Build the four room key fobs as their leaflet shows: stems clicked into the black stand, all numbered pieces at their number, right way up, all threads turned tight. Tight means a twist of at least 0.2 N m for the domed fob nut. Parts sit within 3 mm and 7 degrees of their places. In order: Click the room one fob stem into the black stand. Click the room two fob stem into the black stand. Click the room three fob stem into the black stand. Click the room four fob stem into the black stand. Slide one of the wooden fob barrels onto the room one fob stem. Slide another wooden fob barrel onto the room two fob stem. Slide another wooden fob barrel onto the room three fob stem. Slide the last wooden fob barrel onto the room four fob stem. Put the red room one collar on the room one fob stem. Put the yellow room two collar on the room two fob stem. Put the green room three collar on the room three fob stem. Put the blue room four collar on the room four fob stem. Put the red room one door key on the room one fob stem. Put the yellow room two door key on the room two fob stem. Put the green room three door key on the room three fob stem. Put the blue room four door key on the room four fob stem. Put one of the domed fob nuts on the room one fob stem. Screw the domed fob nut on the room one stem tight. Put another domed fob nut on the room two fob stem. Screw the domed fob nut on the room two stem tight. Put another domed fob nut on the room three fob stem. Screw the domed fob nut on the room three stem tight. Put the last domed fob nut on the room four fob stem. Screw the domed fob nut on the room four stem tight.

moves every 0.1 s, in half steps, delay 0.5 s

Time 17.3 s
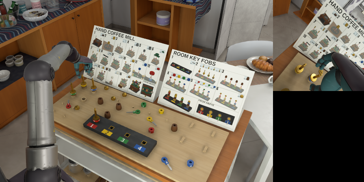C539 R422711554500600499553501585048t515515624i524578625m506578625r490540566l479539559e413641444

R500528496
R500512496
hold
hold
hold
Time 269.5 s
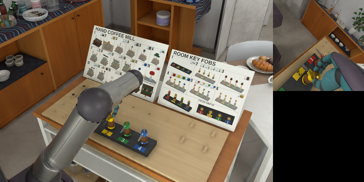C539 R467713472500600499414501550017t514530624i524561625m507563624r490543556l478542551e465626386

R500500496502594498500
R500500496502580498500
R500500498500568498500
R500500498500558500500
R500500498500552500500
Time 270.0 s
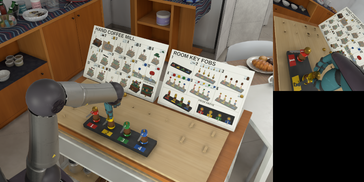C539 R467713472499600499494501600017t514530624i524562625m506563624r490543556l478542551e435614381

R500500498500550500500
R500500498500552498500
R500500498500556498500
R500500498500560498500
R502500498500564498500
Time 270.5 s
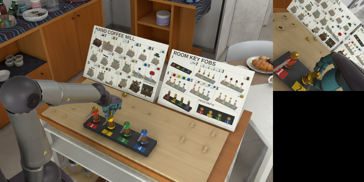C539 R467713472499600499544501590017t515530624i524562625m506563625r490543556l478542551e424613381

R502500498500564498500
R502500498500582500500
R502500498500606500500e543510566
R502500498500628498500
R502500498498640498500
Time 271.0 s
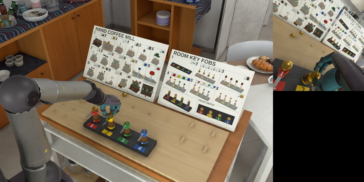C539 R467713472500600500576501565017t514530624i524562625m506563625r490543556l478542551e424613382

R502500498498644498500
R502500496498644500500
R500500496498644500500
R500500496498644500500e548550592
R500500496498644502500
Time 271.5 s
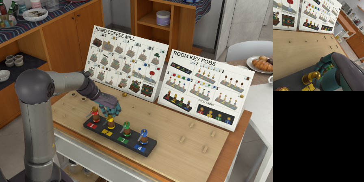C539 R467713472499600501600501492017t515530624i524562625m506563625r490543556l478542551e433615396

R500500496498644502500e515542571
R500500496498628502500e485530559
R500498498498600502500e470520549
R500500496500578502500e456516544
R500500496500566502500e436518549
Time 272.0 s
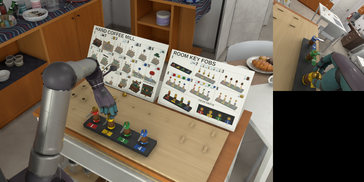C539 R467713472501600501541501409017t514530624i524561625m506563625r490543556l478542551e442624417

R500500496500560502500e423524557
R500498498502542502500e440522545
hold
R500498498502508502500
Rt505520494i497489496m500493497
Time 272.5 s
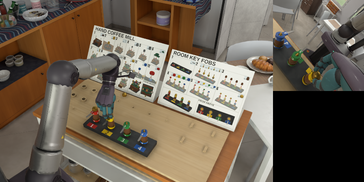C539 R467713472501600499467500406017t514529625i524561625m506562624r490543556l478542551e435629428

hold
hold
R500498498500496500500t503511497i499494498m500496498
R500498498500488500500t500501500i501499500m500499500
R500498498500466500500t499498500i501502500m500502500
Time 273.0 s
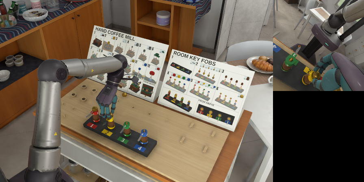C539 R467713472500600500450500413017t514530624i524561625m506563625r490543556l478542551e428632433

R500498496500440500500t499496500i500503500m500504500
R500500496500406500500t500495500i500505500m500506500r500499502l500499501
R498498498500378500500i500505500m500506500r500497503l500499503
R498498498500360500500m500502500r500498506l501498506
R500496498500354500500t501500499r500500504l501499504
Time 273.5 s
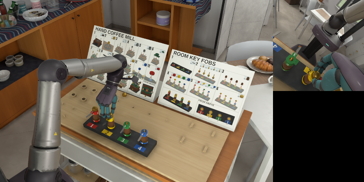C539 R467713472500600500457500410020t514528625i524563625m506564625r490543556l478542551e427631433

R500498498500352500500r500500503
R500498498500352500500r500500502l500500502
R498498500500352500500
R496498500500352498500r500500502
R496498498502352498500r500500502l500500502
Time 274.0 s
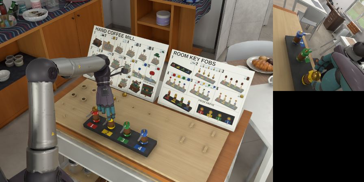C539 R467713472499600500540500408030t514524625i524569625m506569625r490541561l479540555e420625424

R496498496502356500500r500500502
R498498496502376500500r500500502
R498498496502400498500l500499501
R498498498502416500500
R498498498502426500500l501499501
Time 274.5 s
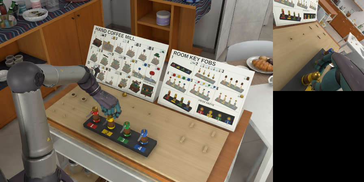C539 R467713473499600499600501494030t515524624i524569625m506569625r490541564l478540558e419615399

R502498498502434500500
R502498496502444500500
R502498496502448500500
R502498498502450500500
R502498498502450500500
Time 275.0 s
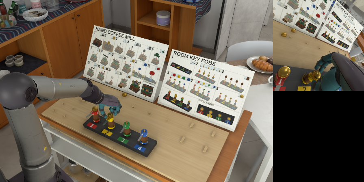C539 R467713472499600499575501566030t515524624i524569625m506569625r490541566l478539560e420613384

R502498498502450500500
R500498498500444500500
R500498500500436500500
R498498500502432500500
R500496500504428500500
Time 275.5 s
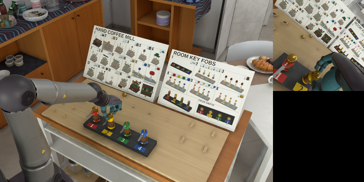C539 R467713472499600499544501590030t515524624i524569625m506569625r490541566l479539560e421613383

R500498498502408500500
R500498500502384500500
R502500500502364502500
R502500498502356502500e578536596
R502500496500352502500
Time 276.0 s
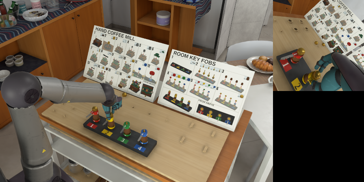C539 R467713472500600499499501600030t515524624i524569625m506569625r490541566l479539560e424613388

R500500494500352502500
R500500494498352500500
R502500496498352500500
R502500498498352500500e525542573
R502500498498354500500
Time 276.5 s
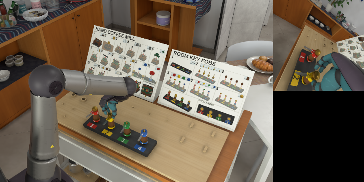C539 R467713473501600501418500557030t515524624i524569625m506569625r490541566l479539560e438619405

R500498498498376500500
R500498498498404498500
R500498498498424498500e508510510
R500500498498434498500e534512494
R500500498498442498500e561516481
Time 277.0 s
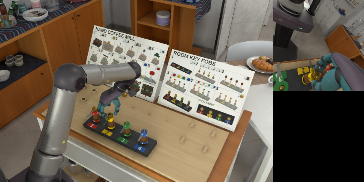C539 R467713472500600501412500452030t515524624i524569625m506569625r490541566l479539560e447627420

R502498498500460498500
Re533508489
hold
R500498498500498500500
hold
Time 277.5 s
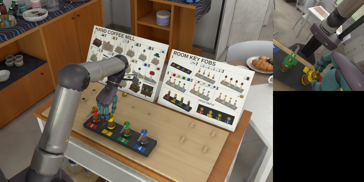C539 R467713472500600500456500410030t515524624i524569625m506569625r490541566l479539560e451630421

hold
Rt500503500i500496500m500496500
R498500496500502500500
Ri500496500
R500498498500504500500t500503500i500496500m500496500
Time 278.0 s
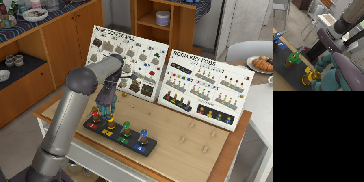C539 R467713472500600500464500407030t515524624i524569625m506569625r490541566l479539560e455631420

R500498498500514500500
R500498498500532500500t500503500
R500500496500570500500t501510498i499496499m500496499r500500499l500500499
R500500496502606500500t502522493i498490497m500491496r500500497l500500497
R500498496502628500500t504531487i497485494m500486493
R500498496500638500500t504528489i497486495m500487494r500500497l501500497
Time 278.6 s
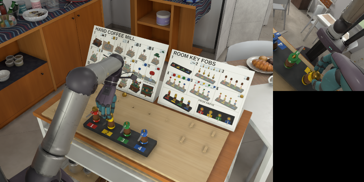C539 R467713472500600500463500407022t515527624i524564625m506564625r490541566l479539560e455631420

R500498496500640500500i497486495m499486494r500500497l501501497
R500498496500642500500t504526491m499487495
R498498498502642500500t504524491i498487496m499488495r500500497l500500498
R500498498502642500500t504521493i499489497m500490496r500500497l500500498e427450431
R500498498502642500500t503519494i499490497m500491497l500500498
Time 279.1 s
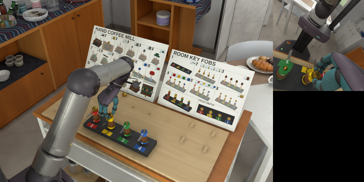C539 R467713472501600500415501448017t514530624i524562625m506562625r490541563l479539557e457629414

R500498498502642500500t503516495i499492497m500493497r499501497l500501498
R500500496502642500500t502514496i498493498
R500500496502638500500t502513497i499494498m500494498l500501499
R500498496502618498500r500501499l500501499
R500498496502596498500t502515496i499492498
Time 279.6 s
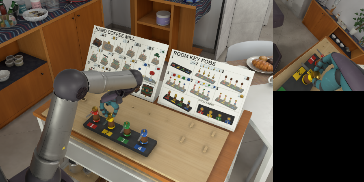C539 R467713472500600499412501548017t515530624i524562625m505562625r491540559l479540554e445619399

R500500496500580498500t502514496r500501499l500501499
R500500496500572498500t502513496i498493498r500501499
R500500498500562498500t502511497
R498500498500556498500t501510497m500494498
R498500498500550500500
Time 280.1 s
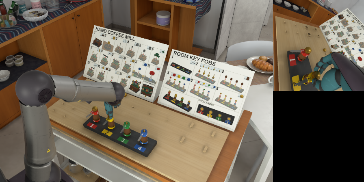C539 R467713472499600499492500600018t515530624i524562625m506562625r490542557l478541552e427613386

R500500498500550500500t501511497
R500500498500550500500m500494497
R500500498500552500500t502512497
R500500498500558500500
R500500498500564498500t502514496i499492497m500493497
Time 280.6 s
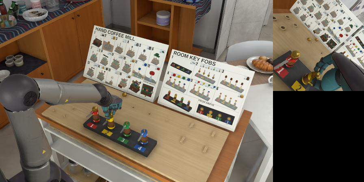C539 R467713472500600499540501592018t515530624i524563626m506563625r490543556l478542551e422613382

R500498498500568498500t502515496i499491497
R502498498500576498500t502515495m500492497
R502498498500598498500t502516495i498491497
R502500498500620498500
R502498498500636498500
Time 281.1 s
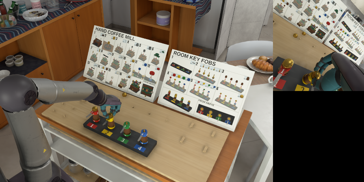C539 R467713472499600500572501569018t515530624i524563625m506563625r490543556l478542551e422613383

R502500498500640500500t502517495
R500500498500642500500
R500500496498642500500
R500500496498642500500
R500500496498642502500
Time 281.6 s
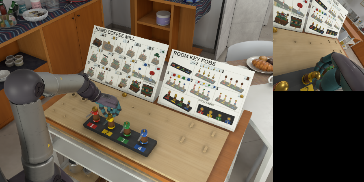C539 R467713472500600500600500507018t515529624i524562625m506562625r490543556l478542551e425614397

R500500496500642502500
R500500496500634502500e542540556
R500498498500608502500
R502498498500584502500
R500500496500570502500e493518528
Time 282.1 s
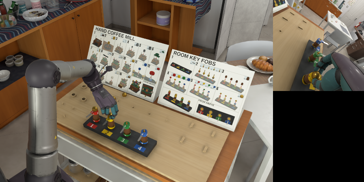C539 R467714472501600500555500417018t515529624i524562625m506562625r490543556l478542551e430623419

R500500496500564502500e456522542
R500500498502550502500e444522544
hold
hold
R500498498502504500500
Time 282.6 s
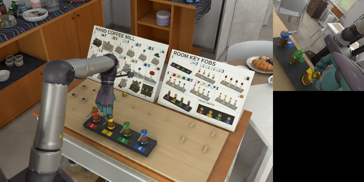C539 R467714472501600499475500403018t514529624i524562625m506562625r490543556l478542551e435629428

hold
hold
R500498498500496500500t503512497i499495499m500495498
R500496498500488500500t501504499i500498499m500498499
R500496498500466500500t500499500i500501500m500501500
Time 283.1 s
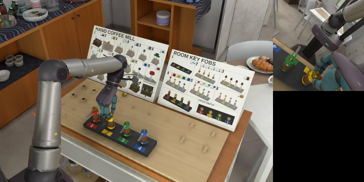C539 R467714472500600500450500413018t514529624i524561625m506562625r490543556l478542551e428632433

R502496496502440500500t499496500i500503500m500503500
R502496496502406500500t499495500i500504500m500504500
R500498498500378500500
R498498498498360500500t500499500m500503500
R498498498498354500500i500502500r500497503l500499501
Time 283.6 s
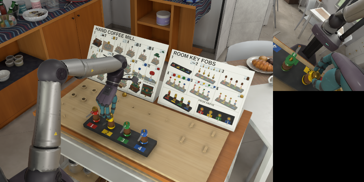C539 R467713472500600500454500411019t515529624i524563625m506563625r490543556l478542551e427631433

R500498498500352500500r500498506l501498505
R500498498500352500500m501501500r500499505l500498504
R498498500500352498500i500501500r500500503l501499506
R498498500500352498500r500500502
R498498498502352500500r500500502l501499504
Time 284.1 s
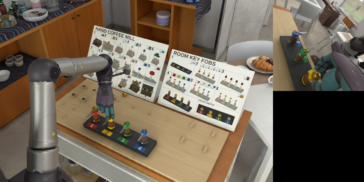C539 R467713472500600500530500405028t514524624i524567625m506567625r490543556l478542551e420625424

R498498496502356500500r500500502l500500502
R496498496502376500500r500500502
R496498496502400498500r500500502l500500501
R498498498502416500500r500500502
R500498498502426500500
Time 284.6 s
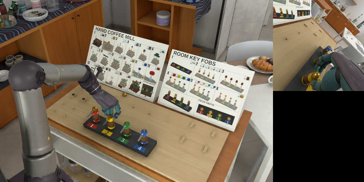C539 R467713473499600499599500483029t514524624i524569625m507569625r490540562l479540558e419615399

R502498498502436500500
R502498496502444500500
R502498496502448500500
R502498498502450500500
R502498498502450498500
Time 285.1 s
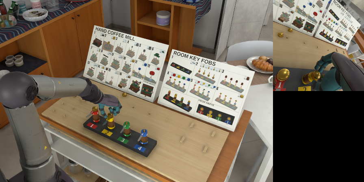C539 R467713472499600499579501562029t514525624i524569625m507569625r490540565l479539560e420613384

R500498498502450500500
R500498498500444500500
R500498500500436500500
R500498500502430500500
R500496500504428500500
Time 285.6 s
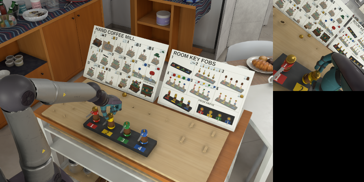C539 R467713472499600499547501588029t514525624i524569625m507569625r490540566l479539560e421613383

R500498500502408502500
R500498500502384500500
R502500498502364500500
R502500496502356502500e576536595
R502500496500352502500
